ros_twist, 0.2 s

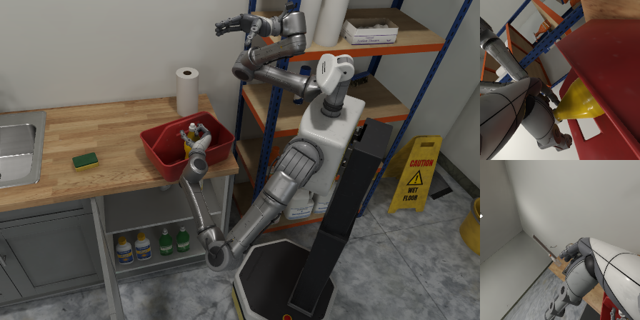R 427 48 1032, 19 97 -17, 98 -18 6, 104, tips 9 -10 133, 25 112 135, 7 113 135, -11 113 131. L 569 76 587, 91 -42 7, 42 90 -8, 43, tips 12 -10 134, 16 -91 135, 7 -47 83, -11 -43 71. Camera -77 1084 1541, 28 -68 -68, -89 -46 9

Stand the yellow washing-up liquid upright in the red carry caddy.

right_twist: {linear: {x: 0.000, y: 0.000, z: 0.000}, angular: {x: 0.00, y: 0.00, z: 0.00}}
right_gripper: {position: 0.104}
right_thumb: {thumb_x: 0.000, thumb_y: 0.000, thumb_z: 0.000}
right_index: {index_x: 0.000, index_y: 0.000, index_z: 0.000}
right_middle: {middle_x: 0.000, middle_y: 0.000, middle_z: 0.000}
right_ring: {ring_x: 0.000, ring_y: 0.000, ring_z: 0.000}
left_twist: {linear: {x: 0.000, y: 0.000, z: 0.000}, angular: {x: 0.00, y: 0.00, z: 0.00}}
left_gripper: {position: 0.043}
left_thumb: {thumb_x: 0.000, thumb_y: 0.000, thumb_z: 0.000}
left_index: {index_x: 0.000, index_y: 0.000, index_z: 0.000}
left_middle: {middle_x: 0.000, middle_y: 0.000, middle_z: 0.000}
left_ring: {ring_x: 0.000, ring_y: 0.000, ring_z: 0.000}
